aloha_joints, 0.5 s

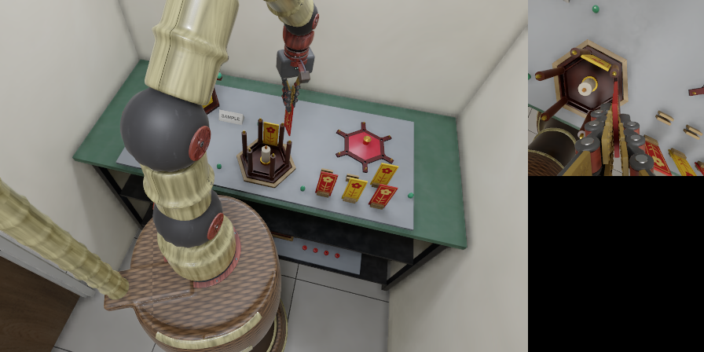R joints 37 4 33 97 0 46 -42, 441 -308 312, 0 0 -100, 9 -100 0, 4. Torso joints 344. Base. Camera -259 -82 1039, 52 -11 -84, -19 -98 2
[0.648, 0.077, 0.570, 1.700, 0.006, 0.794, -0.739, 0.03, 0.344, 0.000, 0.000, 0.000]

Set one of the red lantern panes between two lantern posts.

[0.642, 0.128, 0.618, 1.698, -0.002, 0.692, -0.737, 0.00, 0.344, 0.000, 0.000, 0.000]
